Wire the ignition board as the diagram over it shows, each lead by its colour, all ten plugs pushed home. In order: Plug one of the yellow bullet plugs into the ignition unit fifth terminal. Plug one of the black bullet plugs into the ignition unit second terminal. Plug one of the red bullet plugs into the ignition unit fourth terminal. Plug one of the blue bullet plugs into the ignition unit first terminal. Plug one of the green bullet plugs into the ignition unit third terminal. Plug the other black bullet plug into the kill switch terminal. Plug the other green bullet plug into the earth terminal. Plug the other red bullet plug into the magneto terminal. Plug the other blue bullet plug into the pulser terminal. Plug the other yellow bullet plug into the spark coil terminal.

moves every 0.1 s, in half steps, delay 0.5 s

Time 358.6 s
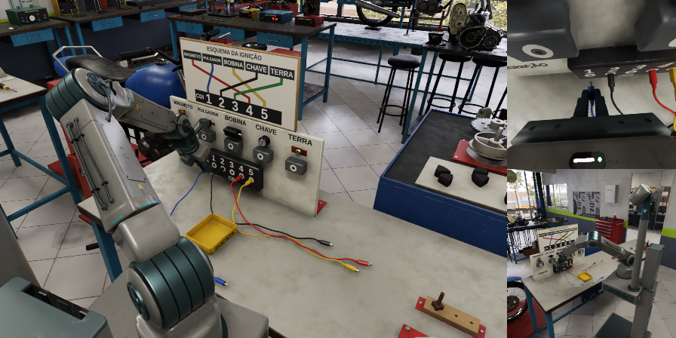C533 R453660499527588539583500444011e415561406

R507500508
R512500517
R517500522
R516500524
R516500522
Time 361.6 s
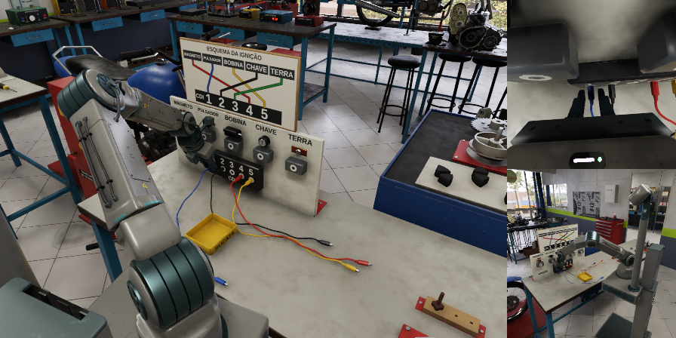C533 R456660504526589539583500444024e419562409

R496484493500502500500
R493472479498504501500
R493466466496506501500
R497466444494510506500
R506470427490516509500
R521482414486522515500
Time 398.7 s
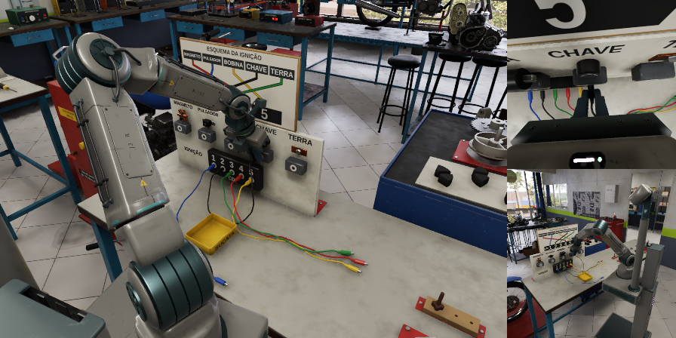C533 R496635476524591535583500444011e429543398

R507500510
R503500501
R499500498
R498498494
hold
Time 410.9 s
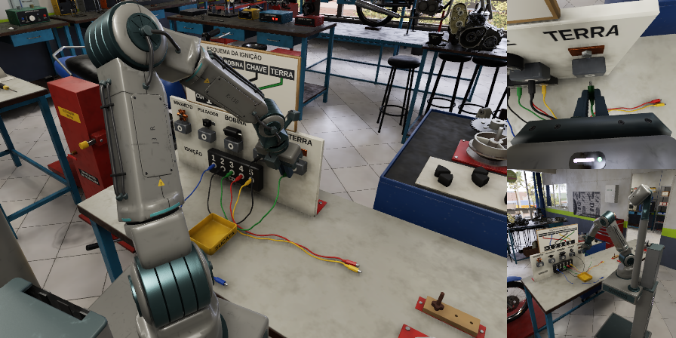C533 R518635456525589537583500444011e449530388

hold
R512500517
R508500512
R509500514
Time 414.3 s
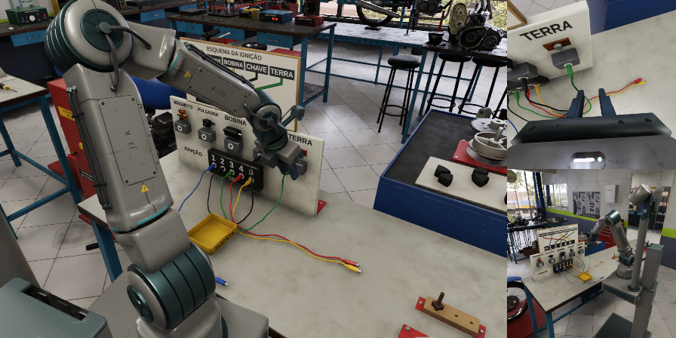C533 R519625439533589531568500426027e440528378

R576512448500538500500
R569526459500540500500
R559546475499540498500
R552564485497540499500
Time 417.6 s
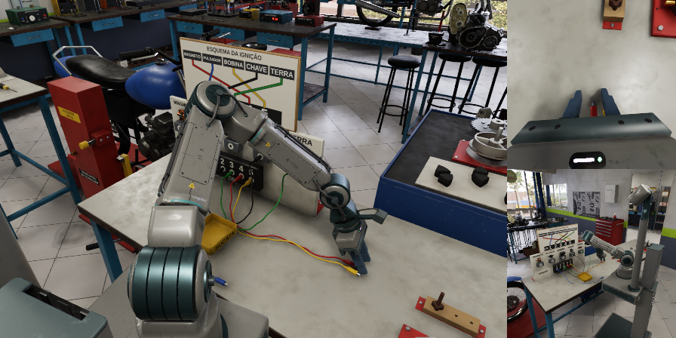C533 R568677410540590482459500409038e473575430

R476500512
R474500510
R478500509
R482502508
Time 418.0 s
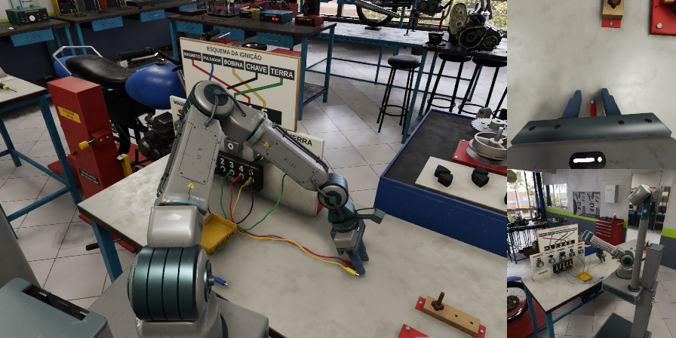C533 R566677410540590482459500409024e470575430

R491506505
R496508501
R500506500
hold
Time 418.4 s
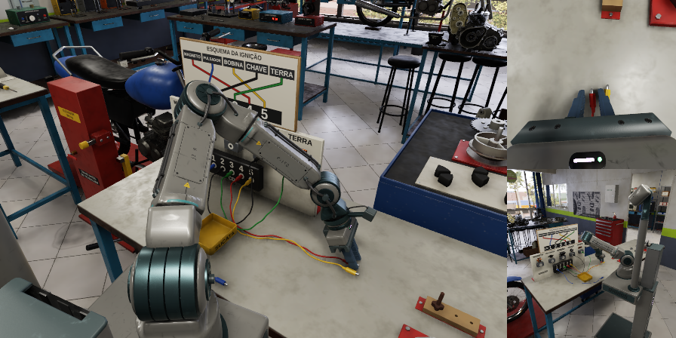C533 R562677412540590482459500409024e466575431

hold
hold
R500502500500500500476
hold
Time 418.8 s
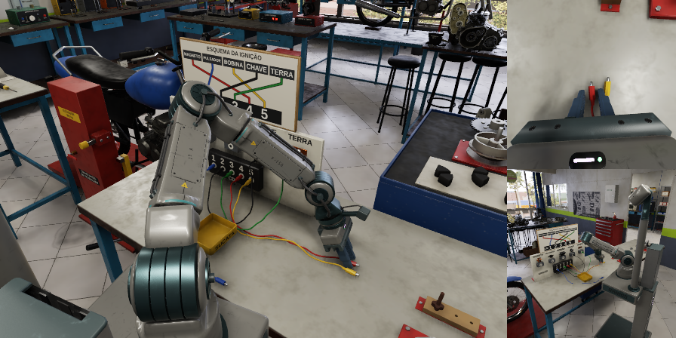C533 R560677413540590482459500409024e464575431

hold
hold
hold
hold
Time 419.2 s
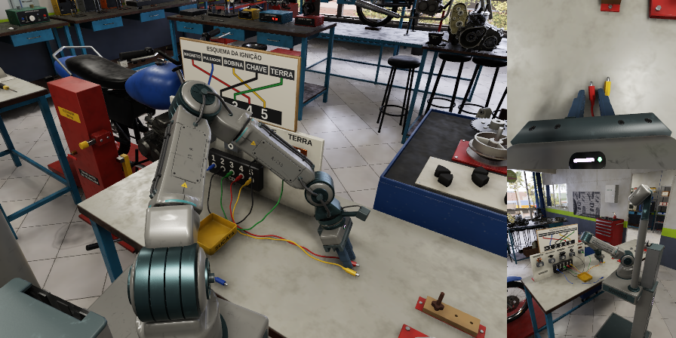C533 R560677413540590482459500409024e464575431

R500494500
R498484501
R497466505500498500500e481486493
R492450507503496501500e475474487
R481432514501492504500
R469420522502488506500
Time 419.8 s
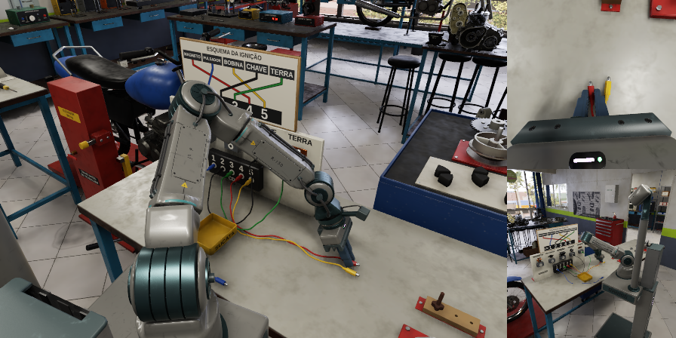C533 R560677414540590482459500409011e464575431

R452416534502482508500
R440420542502480508500
R434422549501478510500
R430424552501476510500e435458454
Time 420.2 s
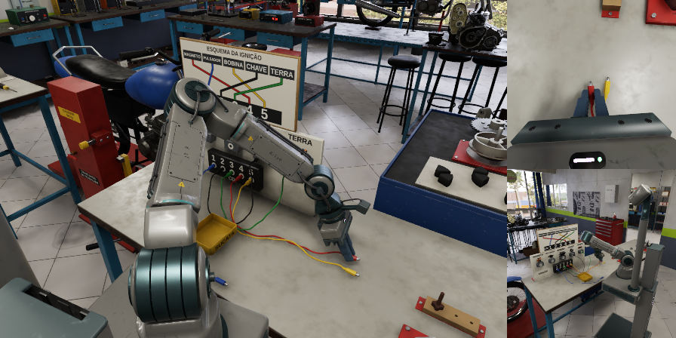C533 R558670415540590484461501408011e459570428

R429424552503476510500
R427426553503476510500
R427426553501476510500
R427430553499476509500
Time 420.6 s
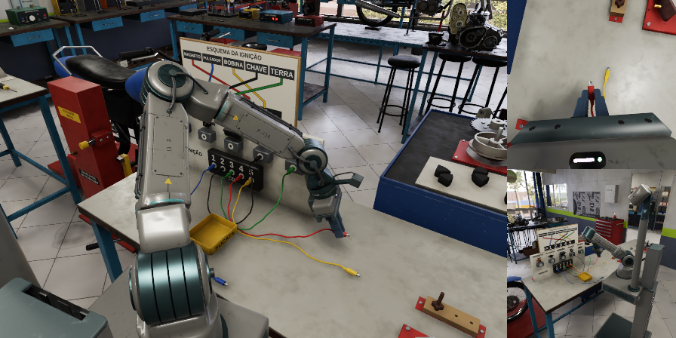C533 R550655421538592489471501404011e450561422

R423440554500476506500e454482456
R418454558500478506500e454490462
R413472562499478504500e457496470
R410486567499476504500e460502475
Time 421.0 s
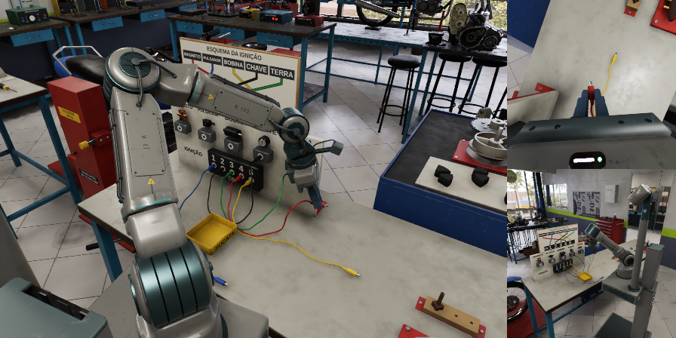C533 R535640431533594497488501401011e438552411

R406496568501474502500e462506479
R404500568501476502500e465510482
R404500568501476502500e468510485
R404502568499476503500e472514490
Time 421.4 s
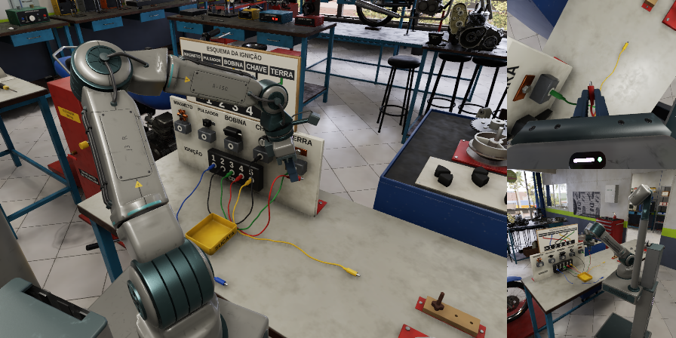C533 R520627442528596501504500400011e428548402

R406500568501476502500e472514492
R406500568502476499500e473518494
R406500568502476499500e473518494
R404500568503476497500e474522498
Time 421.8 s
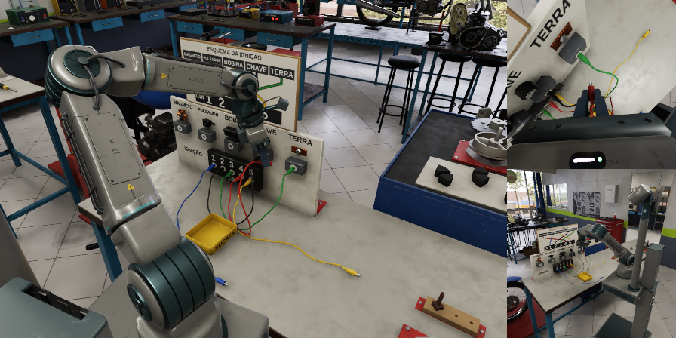C533 R498625457526596506523500403011e418549397

R404500568503476497500e475524502
R404500568503476497500e476526504
R406500568503476495500e480528509
R407502570504476494500e483530512
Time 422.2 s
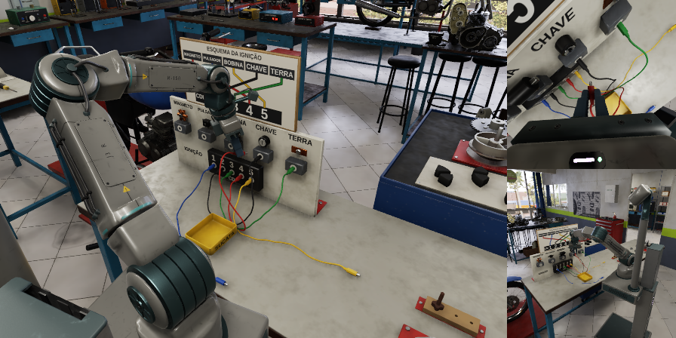C533 R482625469524597510537500407011e414552396

R408506567504476494500e483534514
R410512567505476496500e485538518
R412518566507476496500
R412524566506478494500
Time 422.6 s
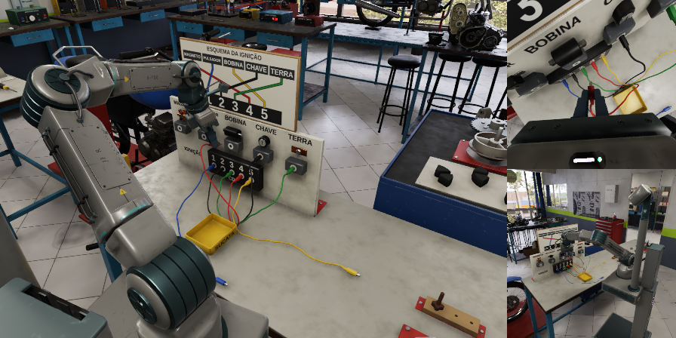C533 R462625483525596515552500415011e409557396

R413524563508478493500
R419524562508478493500
R437522560507480496500
R459518555507482496500
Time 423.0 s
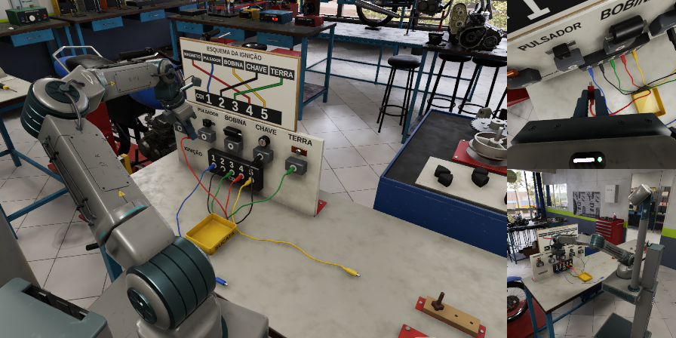C533 R443626496525594522565500424011e405564399

R484514547506486498500
R499508536504490499500
R508504525e512518517
R509502514502498499500
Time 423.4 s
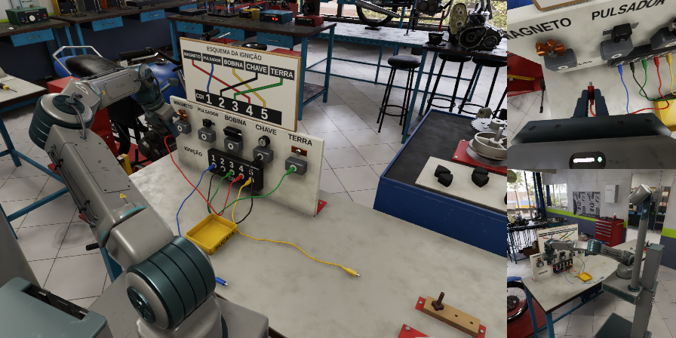C533 R424632510526592531577499437011e404575406

R506500506502498499500
hold
hold
hold
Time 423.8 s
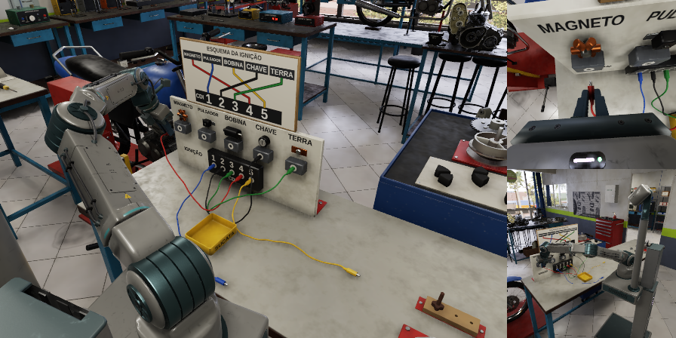C533 R420634519525590536582500443011e406579410

hold
R503500503
R510500512
R516502518
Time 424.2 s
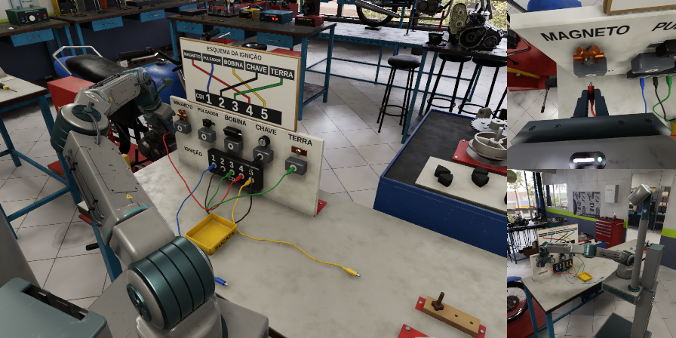C533 R422635521524590537583500445011e407580411

R518500524
R518500524
R516500524
R513500521
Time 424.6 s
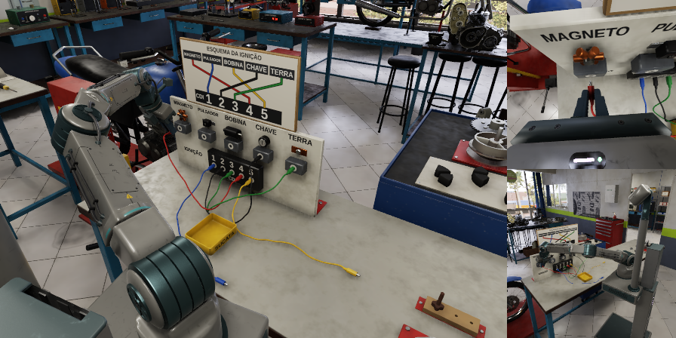C533 R422635521524590537583500445011e407580412

R509500514
R511500515
R512500517504500499500
R514500519
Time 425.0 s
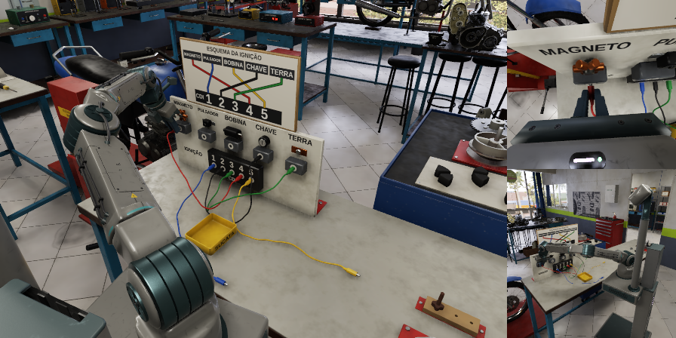C533 R425635525524590536583500444011e412582416

R515500520
hold
hold
R509500510
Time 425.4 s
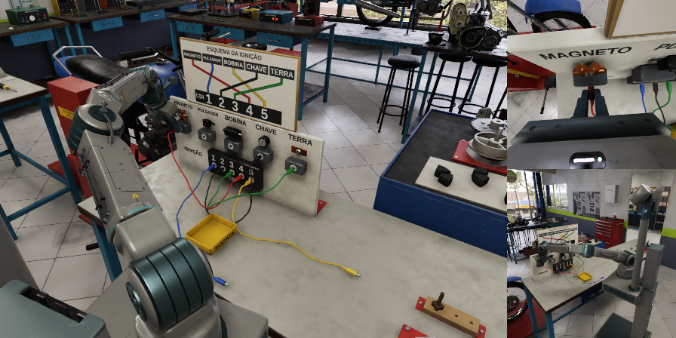C533 R425635525524591535583500445011e413583417

R506500500
R505500494
R502500493
R502498493
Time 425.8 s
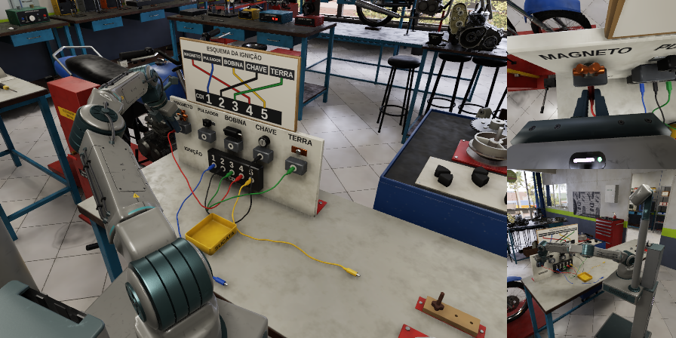C533 R425635525524591534583499444011e413583418

hold
R502498493
hold
hold
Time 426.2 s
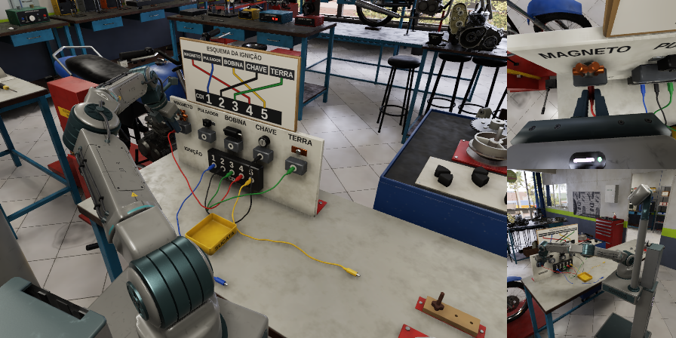C533 R425635525524590537583501445011e411581415

R503498495498500501513
R503498497
hold
hold
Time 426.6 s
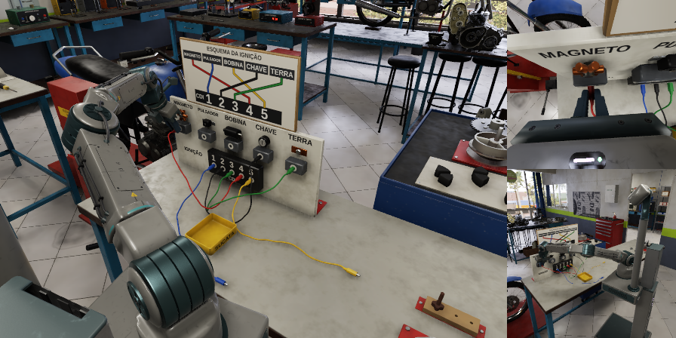C533 R425635525524590537583501445011e411581415

R502502499
R504500499
hold
hold
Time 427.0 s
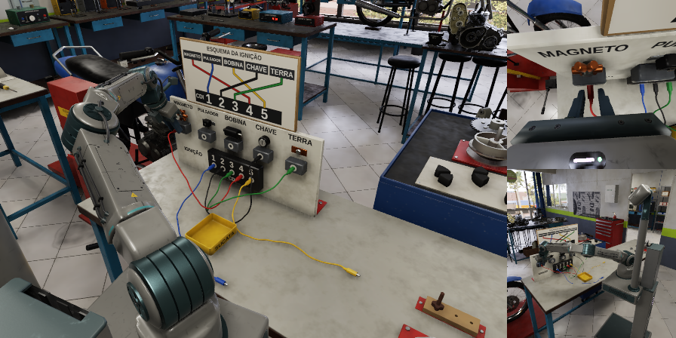C533 R425635524524590537584501445024e411581415

hold
R499492498
R498484492500502500503
R496472482500504500500
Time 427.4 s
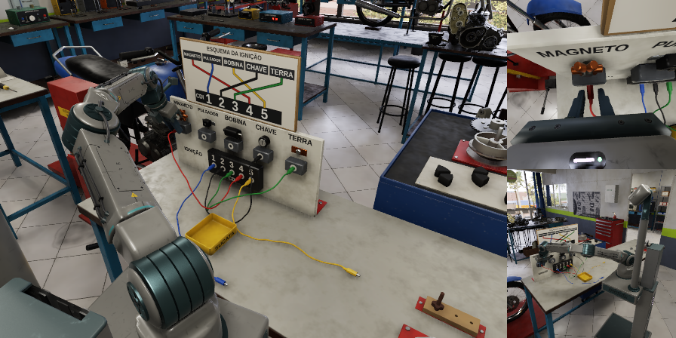C533 R425635524524590537583500445024e411581415

R497468470500508500500
R502474453500514500500
R512486438500522500500
R521502422500530500500e453484444
R529514413500536500504
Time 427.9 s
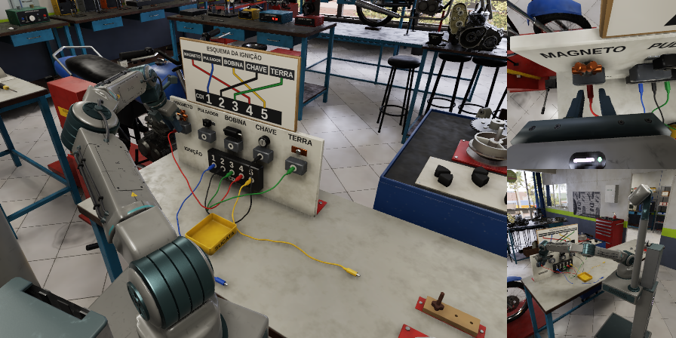C533 R425633523524590536583500444027e411580414

R532522410499538498500
R534524409497540499500
R536524409498540501500
R536524409500540500500
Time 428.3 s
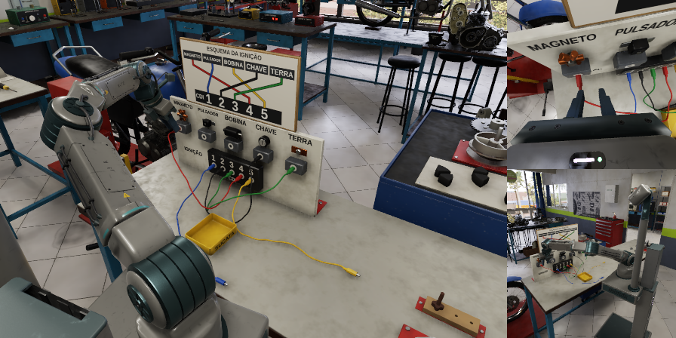C533 R426629513528590534576501435027e406575407

R538526410500540500500e466510458
R539526412500540500500
R542528413498540501500
R541526411498540501503
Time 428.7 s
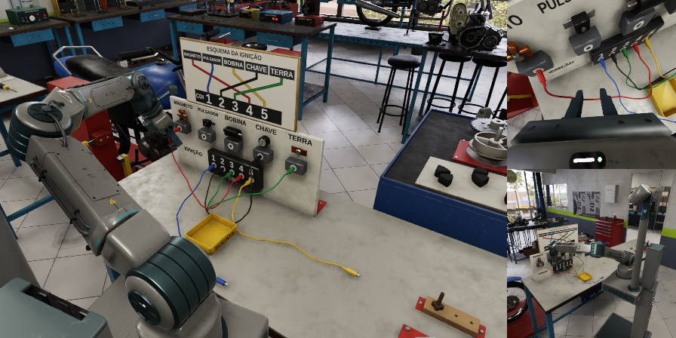C533 R432633495536590525556500417031e397573396

R543524411498540501500
R541526411500540500500e481516474
R542526413500540500500
R542526413499540498500
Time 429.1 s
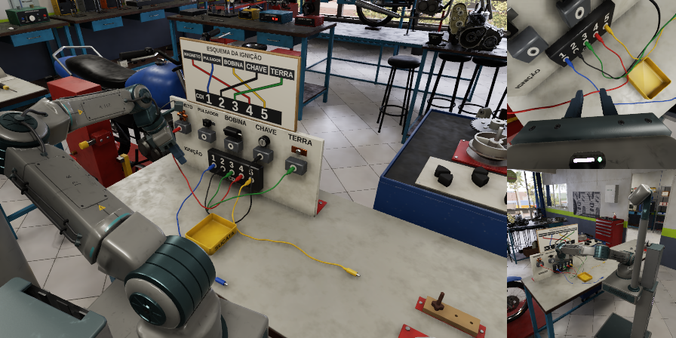C533 R440638477541590514531501405031e390574387

R541526411498540501500
R541526411498540501500
R541526411500540500500
R539526412500540500500e492516496
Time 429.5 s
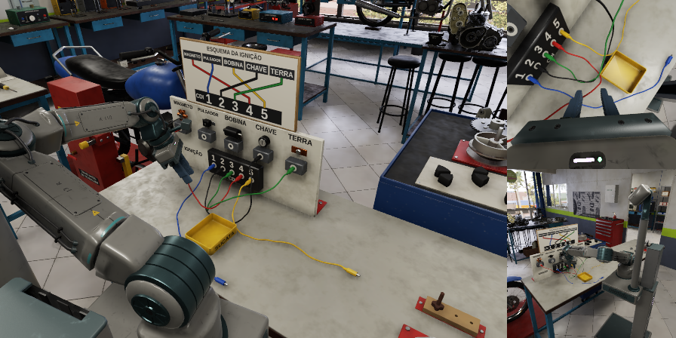C533 R449645457543590501501501400034e385576380

R539526412500540500500e491518499
R540526414498540501500e495514504
R537526413498540501500e498510507
R536526411498540501500e499510509
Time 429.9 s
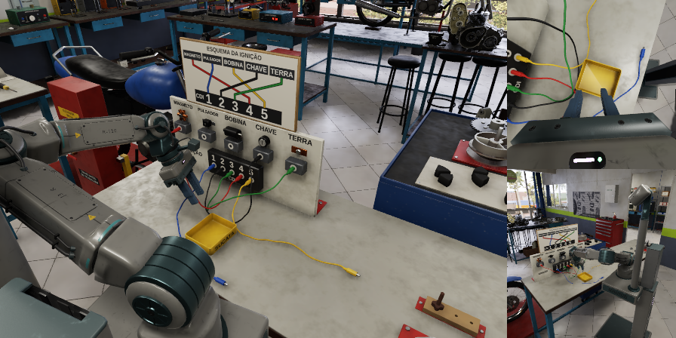C533 R457649442542590490476500403034e384577378

R535526411500538500500
R535526413500538500500
R531522421500536500500
R527518433500532500500
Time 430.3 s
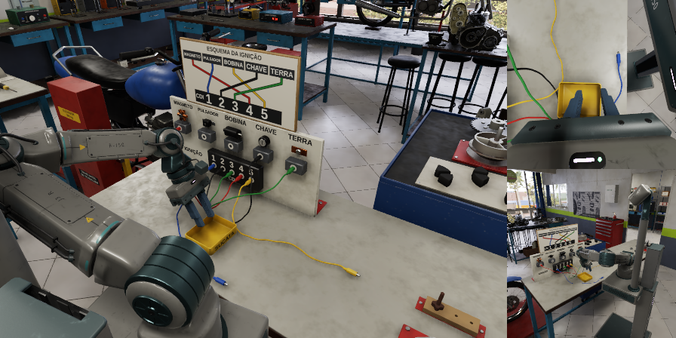C533 R464655424537590479450500413034e382580377

R518514452500522500500
R513508469500514500500
R506504486
hold
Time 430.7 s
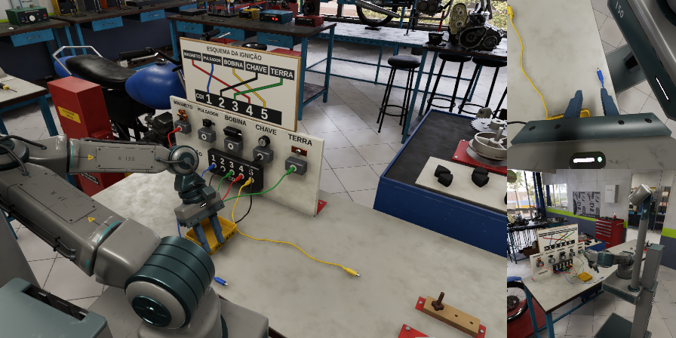C533 R472660407530591470429500430034e383581379

R500500500
hold
hold
R499512498500498500500
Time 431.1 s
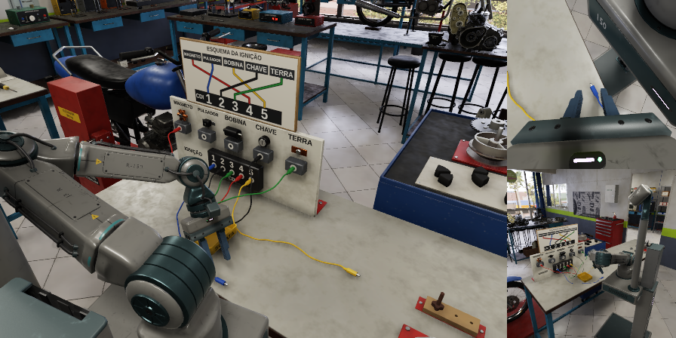C533 R475662397525591466419500441034e385582384

R499524496500496500500e495518504
R496540495500494500500
R497548497500492500500
R497550499
R500542500500496500500
R500532500
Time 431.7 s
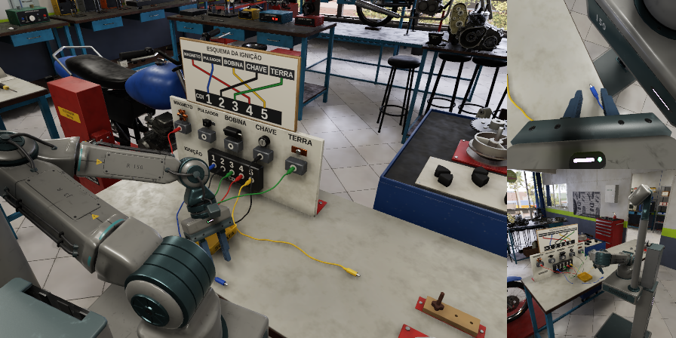C533 R475663397525591466419500441034e384582384

R500522500
R500514500
R500508500
R500504500
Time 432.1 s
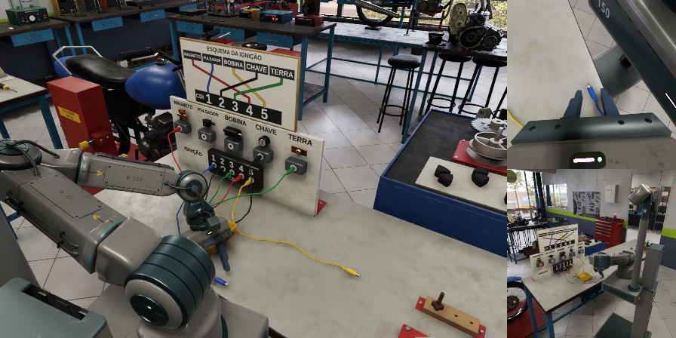C533 R474672397526590467422500437034e383587385

hold
hold
R500502500500500500466
hold
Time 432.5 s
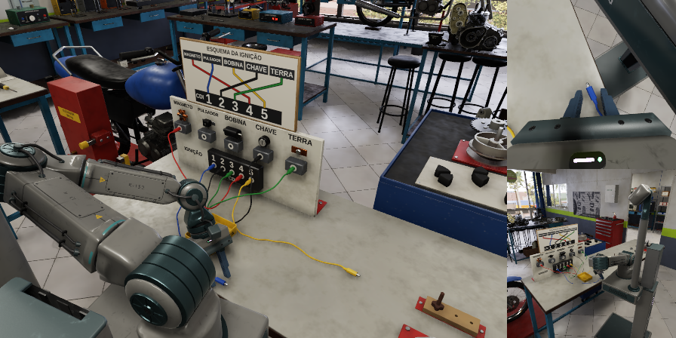C533 R474677397527591467423500437034e384590387

hold
hold
hold
hold
R500494500
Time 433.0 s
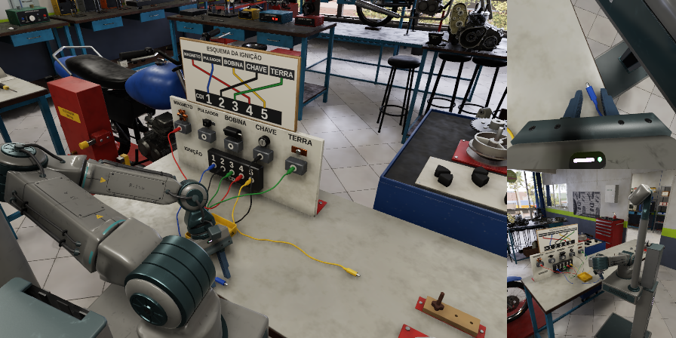C533 R474678397526590467423499437011e384590387

R500484500e497496490
R499464503498496501500e497488484
R497446509498490501500
R495428523500482500500
